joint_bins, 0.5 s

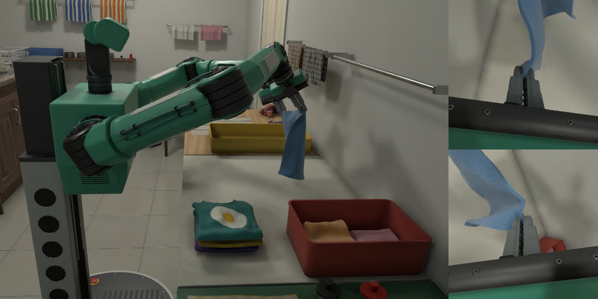R joints 119 22 -97 87 -93 73 -9, 700 -24 324, 59 15 -79, 80 -26 54, 3. L joints 110 47 -97 91 -66 57 -51, 697 171 247, 35 -55 -76, -92 -6 -38, 3. Torso joints 504. Base. Camera 315 -1192 610, 11 93 -34, 99 -10 3

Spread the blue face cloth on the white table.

111 133 138 117 140 109 70 8 152 118 116 119 101 142 132 8 128 128 128 128
